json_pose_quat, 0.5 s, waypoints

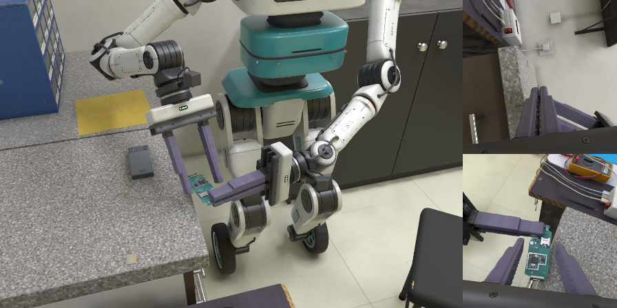R 440 -347 49, 56 15 -82, 26 -97 0, 56. L 476 -328 36, 25 -97 0, 0 0 100, 3. Camera 1064 -457 581, -78 21 -59, 27 96 -1
{"right": {"position": [0.440, -0.347, 0.049], "rotation": [0.038, -0.945, -0.123, -0.300], "gripper": 0.056}, "left": {"position": [0.476, -0.328, 0.036], "rotation": [0.701, 0.702, 0.090, 0.091], "gripper": 0.003}}

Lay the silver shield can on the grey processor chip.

{"right": {"position": [0.449, -0.360, 0.084], "rotation": [0.036, -0.946, -0.115, -0.300]}, "left": {"position": [0.476, -0.327, 0.036], "rotation": [0.701, 0.702, 0.091, 0.092], "gripper": 0.000}}
